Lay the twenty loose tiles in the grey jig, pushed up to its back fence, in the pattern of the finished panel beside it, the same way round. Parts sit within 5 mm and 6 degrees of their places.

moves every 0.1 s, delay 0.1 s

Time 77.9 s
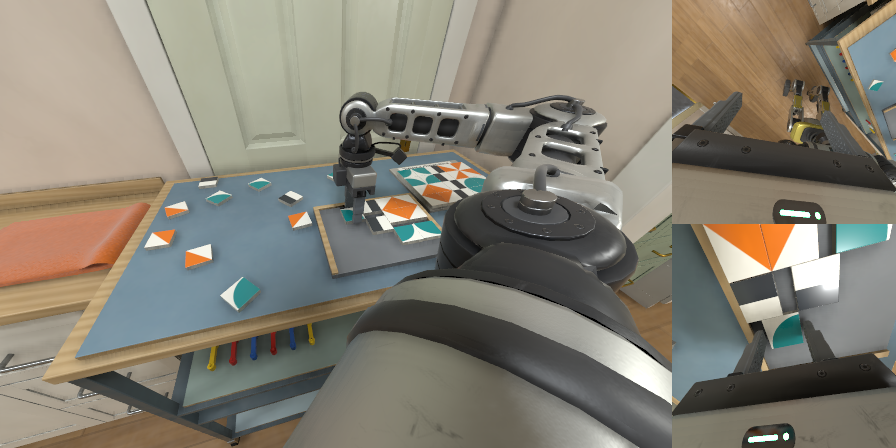C541 R511582355499600499523499403053e580531332 L395491213500600500559500581110e432470162 E446541

R495487527500515500500
R492493542499523500500
R491497552500528500500
R491499556501531499500
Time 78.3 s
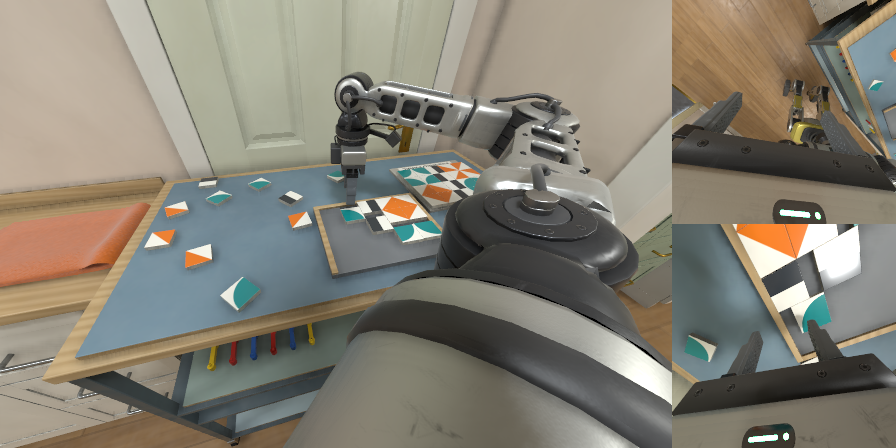C541 R509577369499600499498499400063e575531336 L395491213500600500559500581110e432470162 E446541

R491500557501532499500
R490501557501532500500
R491502557501531500500
R492506552501528500500
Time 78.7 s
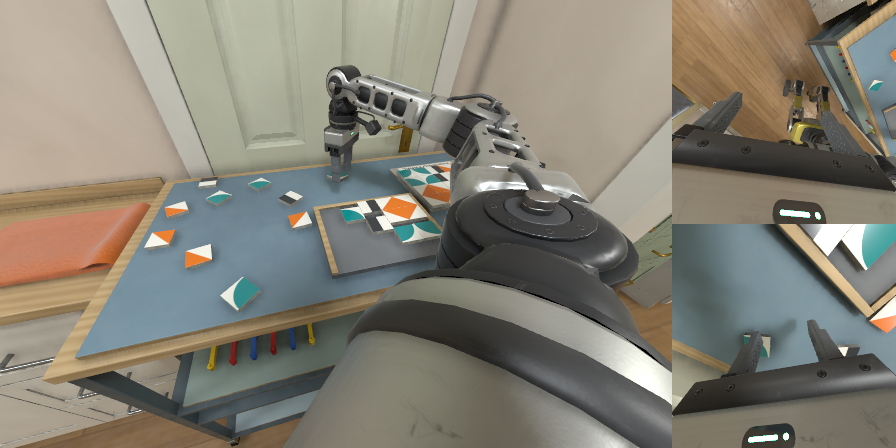C541 R505577393499600499452499412063e560534344 L395491213500600500559500581110e432470162 E446541

R493511543501524499500
R496513526501514499500
R498511510
R500507502
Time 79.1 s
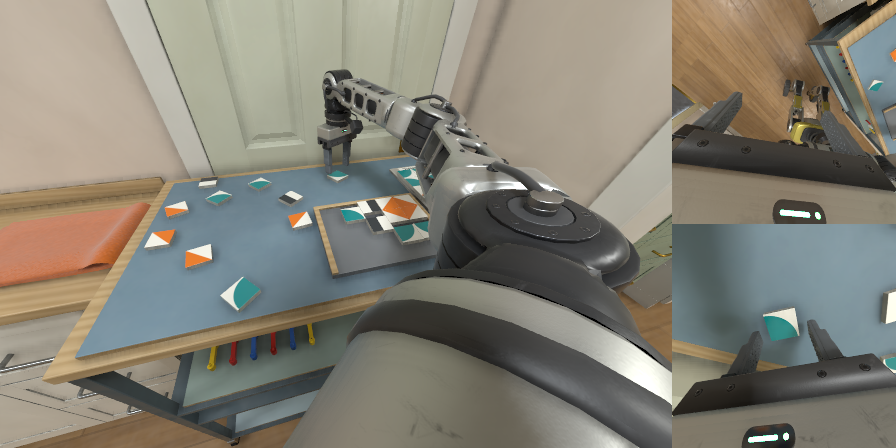C541 R503582408500600499430499429063e543535349 L395491213500600500559500581110e432470162 E446541

R500503500501500500500
hold
hold
hold
R501508501501501500500
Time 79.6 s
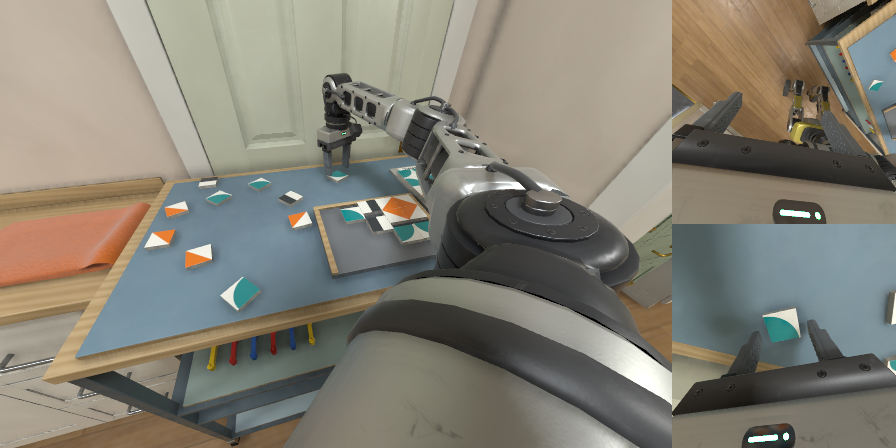C541 R502583408500600500430500429063e543535349 L395491213500600500559500581110e432470162 E446541

R501515501
R501515501
R500510500
R500505500
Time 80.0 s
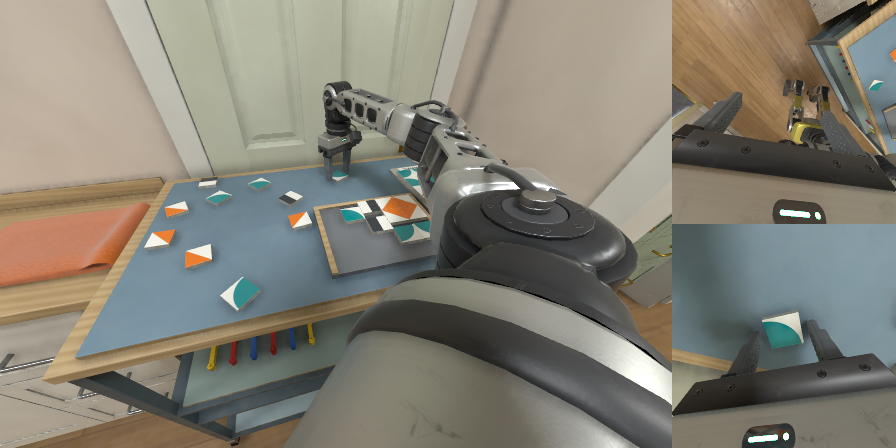C541 R503588408500600501429500430063e544537348 L395491213500600500559500581110e432470162 E446541

R500502500500500500479
hold
hold
hold
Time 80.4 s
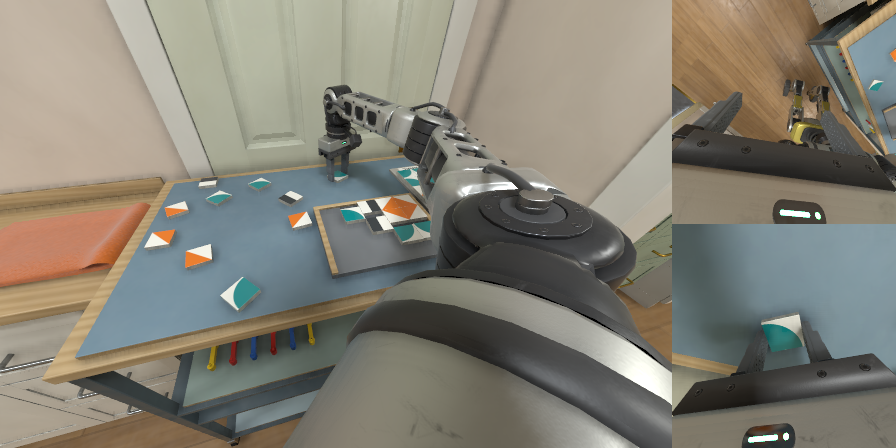C541 R503589408500600501429500430047e544537349 L395491213500600500559500581110e432470162 E446541

R500499500500500500490
R500489500
R500478498
R502474489500496500500
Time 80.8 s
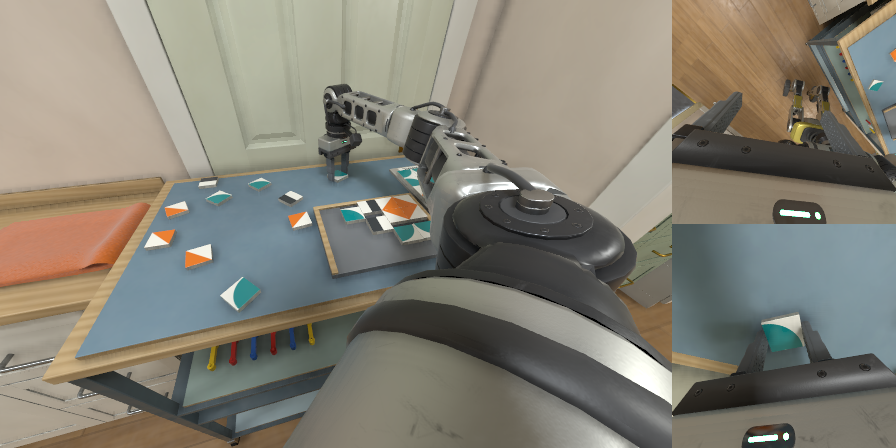C541 R503587408500600501429500430047e544537348 L395491213500600500559500581110e432470162 E446541

R504477476500490500500
R507485461500483500500
R509492450499478500500
R510497443499476500500
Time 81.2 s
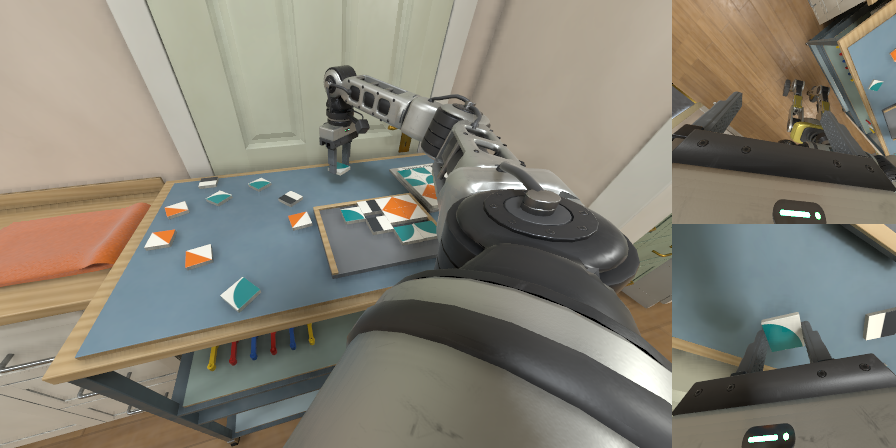C541 R504578398500600502440501420047e554534346 L395491213500600500559500581110e432470162 E446541

R510499440499475500500
R510500439499474500500
R510501440498474500500
R510501440498474500500
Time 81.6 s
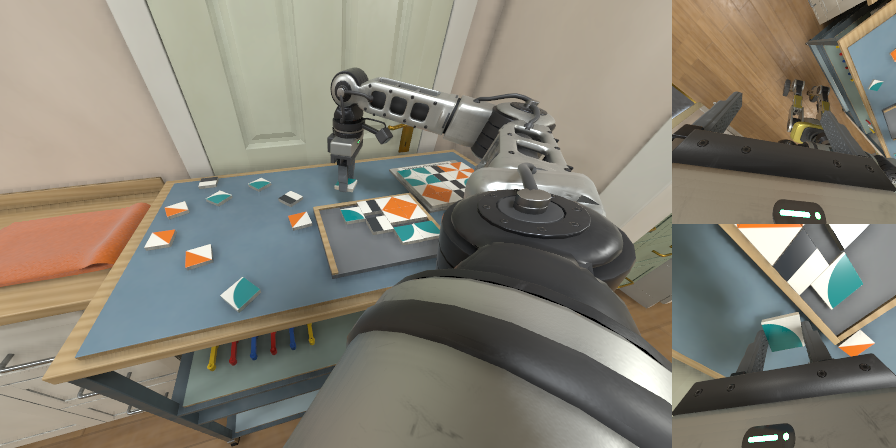C541 R508577373500600502473502404047e571532338 L395491213500600500559500581110e432470162 E446541

R510501440499474500500e525497482
R509501443499475500500
R508502449499478500500
R506506466499486499500
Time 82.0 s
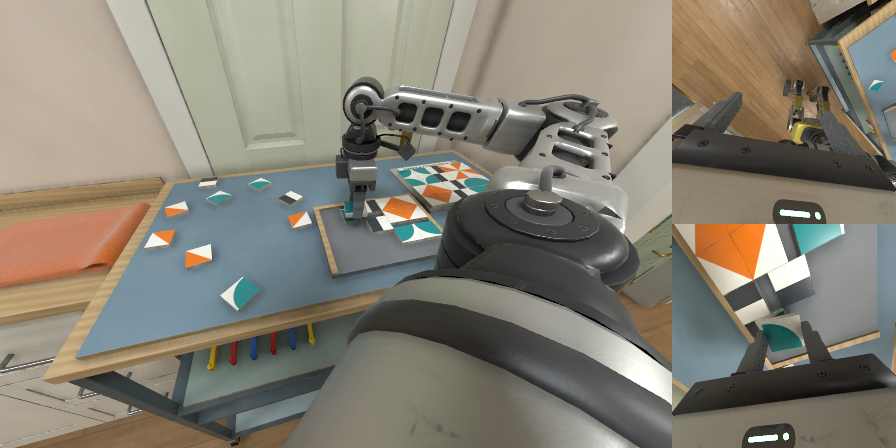C541 R513577348500600501510501401047e582530330 L395491213500600500559500581110e432470162 E446541

R502508485499494500505
R500506497499498500500
hold
hold
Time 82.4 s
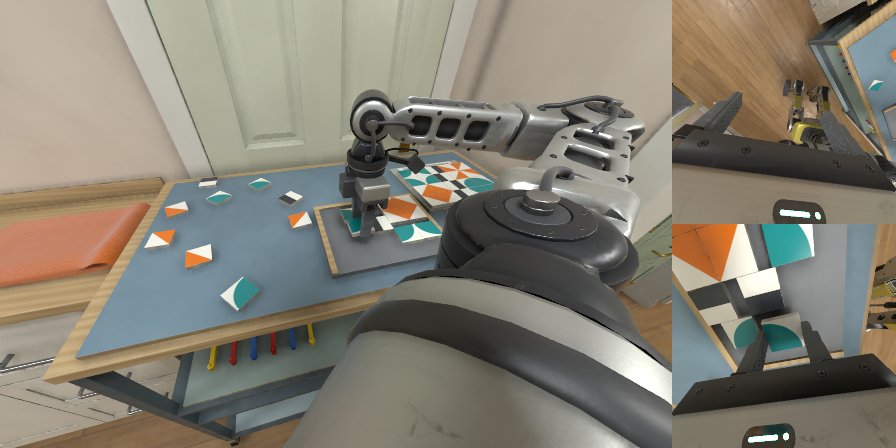C541 R514580339500600500524500403047e585530327 L395491213500600500559500581110e432470162 E446541

R500500500
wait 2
R500506501
R500512501
R500512502
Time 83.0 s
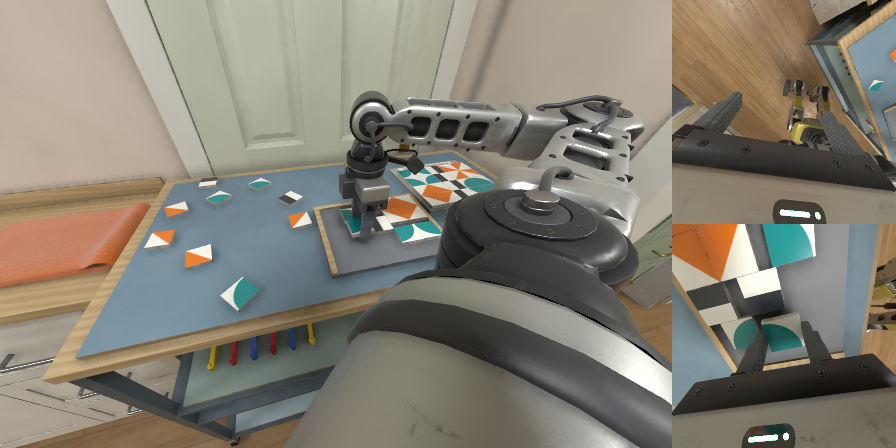C541 R514581339500600500524500403047e585530327 L395491213500600500559500581110e432470162 E446541

R500509503
R500505509
R500502515
R499501512
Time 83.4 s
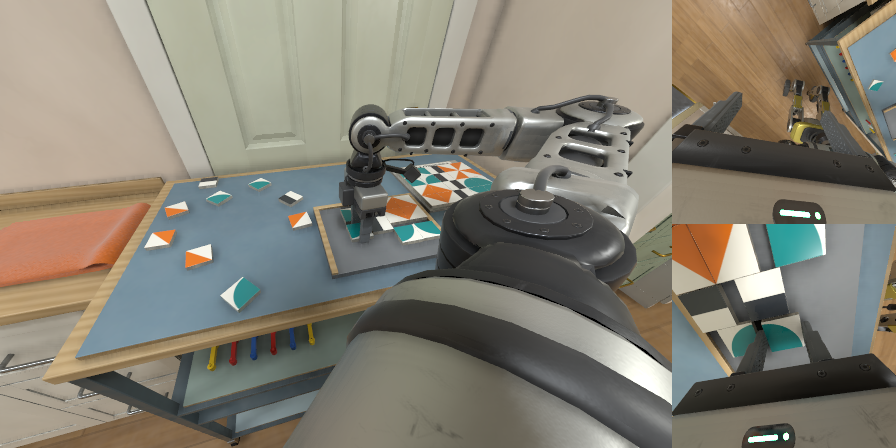C541 R514585341500600500524500403047e585529327 L395491213500600500559500581110e432470162 E446541

R500501504500500500510
R500501500500500500505
R500499500
R500490500
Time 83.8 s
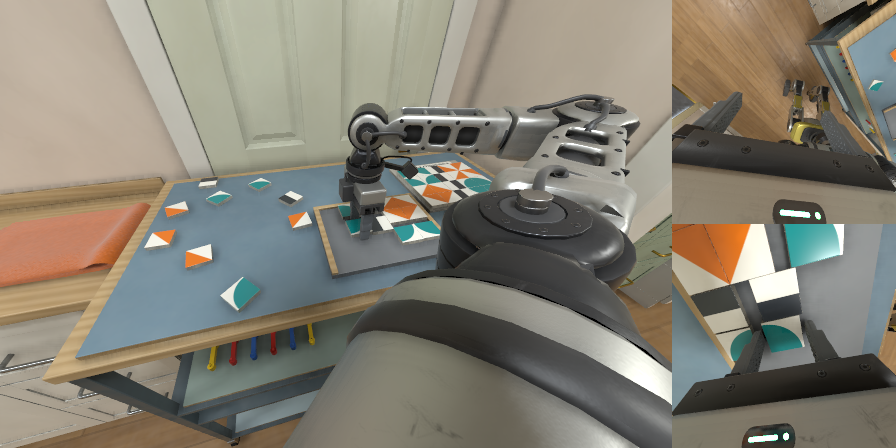C541 R514585344500600500524500403052e584529328 L395491213500600500559500581110e432470162 E446541

R498481501500501500511
R489481508500504501500
R478485516500508501500
R468491524500512502500
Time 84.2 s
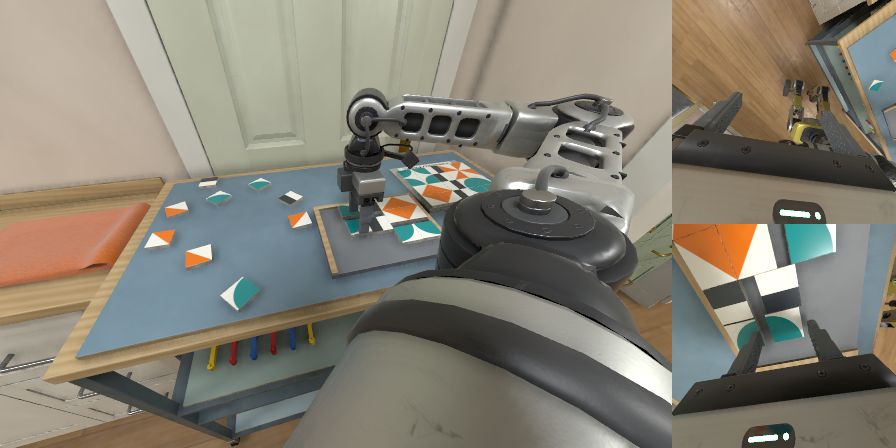C541 R512579346499600500521500402063e583530329 L395491213500600500559500581110e432470162 E446541

R460496529500514503500
R457499532500515503500
R457500533500516503500
R457500532500516504500
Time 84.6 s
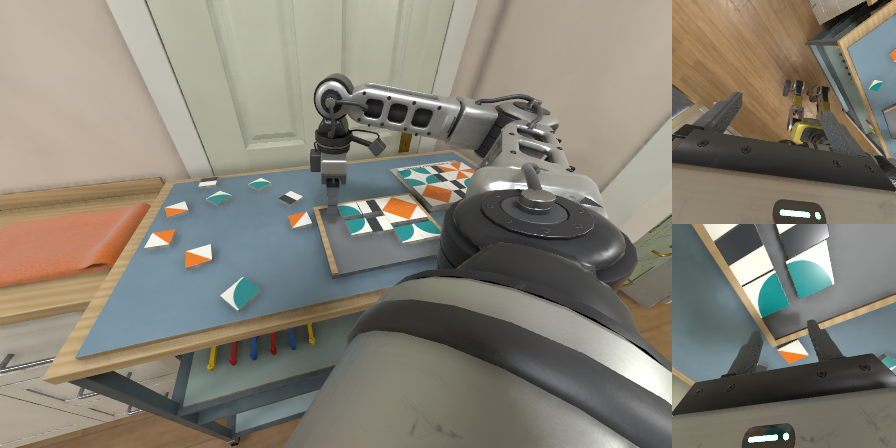C541 R496577357496600500502500400063e568533340 L395491213500600500559500581110e432470162 E446541

R456500532501516504500e460503516
R456501532502516503500e458501513
R456500533502516503500
R457500533502516503500
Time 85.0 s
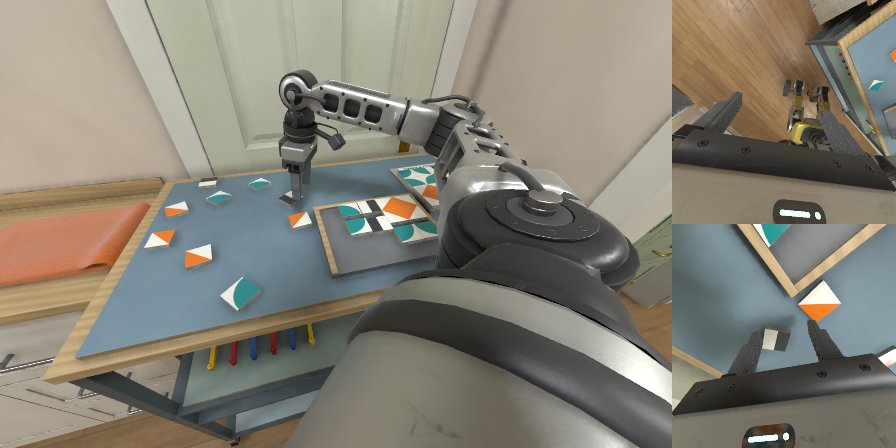C541 R477577371491600502478500403063e550534347 L395491213500600500559500581110e432470162 E446541

R457500533502516503500
R456500533502516503500
R457502533502516503500
R460506531503515503500
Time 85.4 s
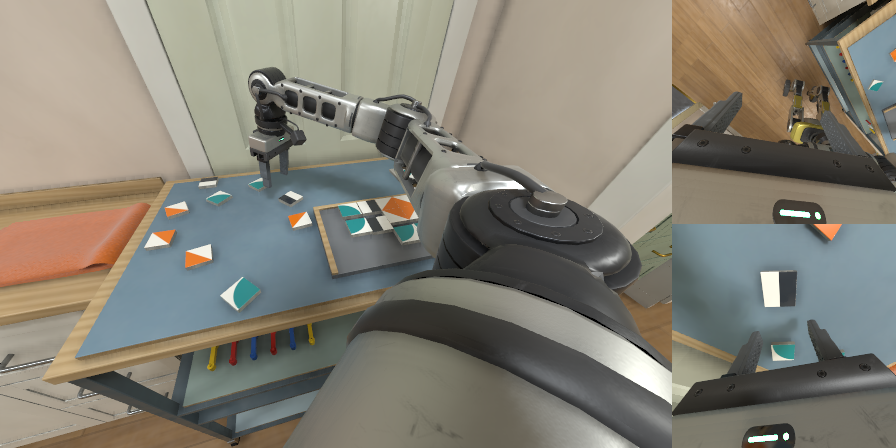C541 R459577385488599505455499411063e528535350 L395491213500600500559500581110e432470162 E446541

R465510527503513503500
R479512517502508502500
R492511507
R500507503
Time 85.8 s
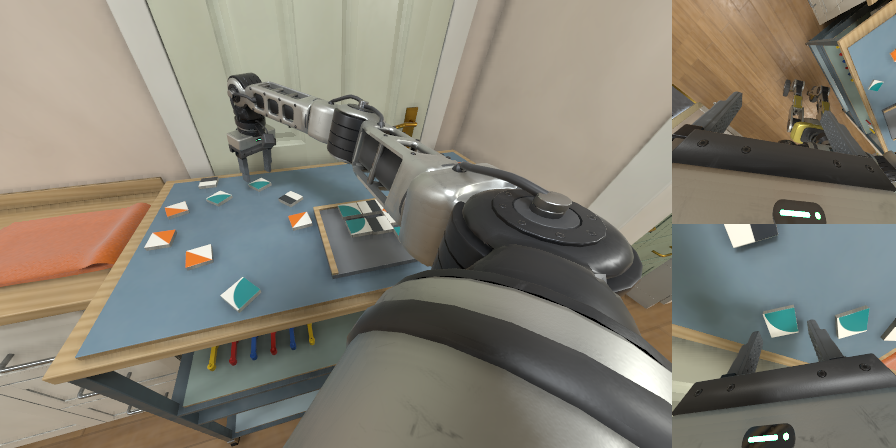C541 R445580395486599509440499420063e509534346 L395491213500600500559500581110e432470162 E446541

R501503501501500500500
R500501501
hold
hold
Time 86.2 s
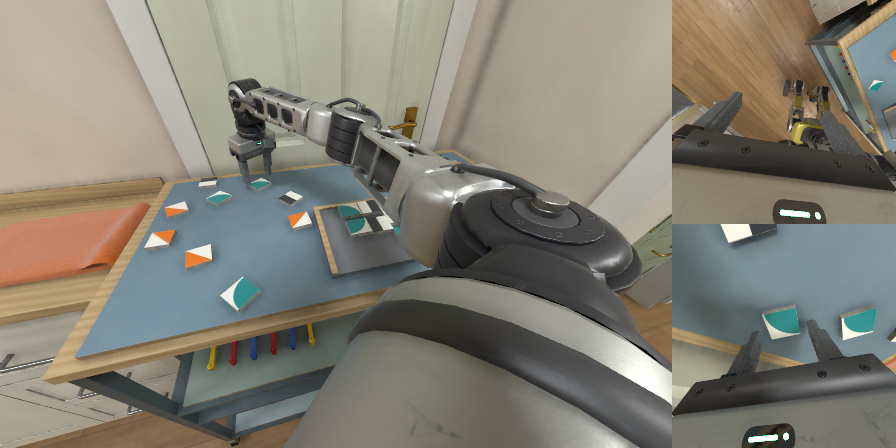C541 R444582396486599510439500421063e508535346 L395491213500600500559500581110e432470162 E446541

hold
R500507501
R500515502
R500516501
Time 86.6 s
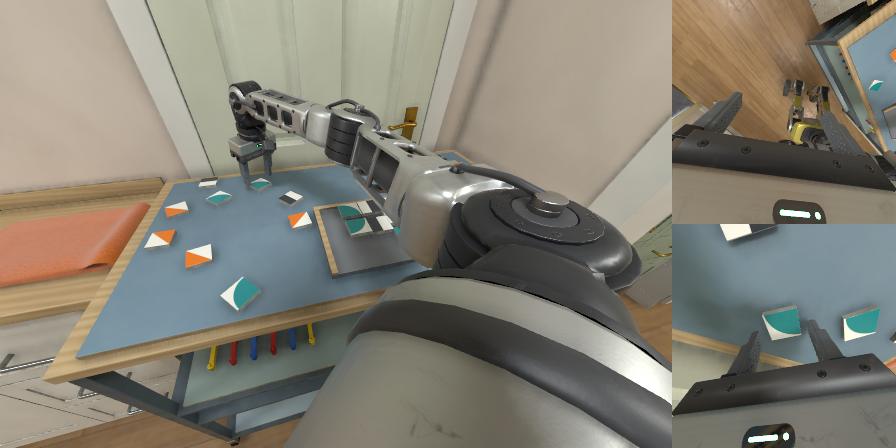C541 R444585396486599510439500421063e508536346 L395491213500600500559500581110e432470162 E446541

R500511500
R500506500
hold
hold
